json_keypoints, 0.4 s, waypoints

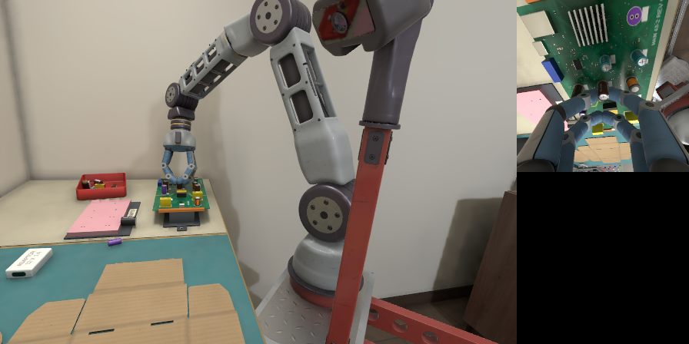R 775 0 872, -22 29 -93, -82 -57 1, 10, tips 18 -12 146, 18 14 146, -18 4 143, -18 -7 144. Base. Camera 224 591 1129, 43 -87 -26, -88 -46 8
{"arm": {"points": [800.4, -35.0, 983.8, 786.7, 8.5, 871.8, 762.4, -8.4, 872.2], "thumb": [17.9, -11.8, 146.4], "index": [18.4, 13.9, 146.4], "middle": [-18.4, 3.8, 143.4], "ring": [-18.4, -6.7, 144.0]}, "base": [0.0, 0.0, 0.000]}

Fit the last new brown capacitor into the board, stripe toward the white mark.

{"arm": {"points": [800.6, -34.0, 977.8, 783.0, 6.7, 865.9, 766.5, -4.7, 866.1], "thumb": [18.0, 5.5, 137.9], "index": [17.4, -12.1, 134.4], "middle": [-18.4, -12.2, 134.1], "ring": [-18.4, 10.1, 134.8]}}
